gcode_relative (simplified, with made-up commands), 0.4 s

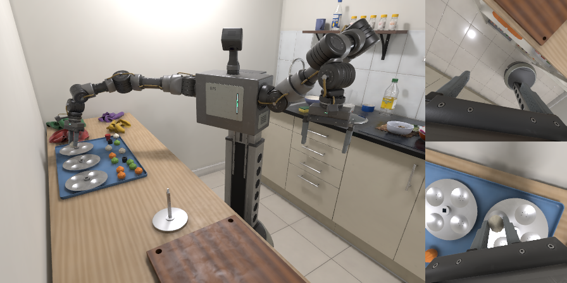R 548 -724 72, 30 4 -95, 11 -99 -1, 30. L 389 527 320, 0 0 -100, 0 -100 0, 110. Base. Camera 1187 655 643, -76 -52 -39, -57 82 0

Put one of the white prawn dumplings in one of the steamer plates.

T1 G91 G1 X-0.2 Y-0.1 Z-15.1 A-0.1 B0.0 C-0.1 S28.8
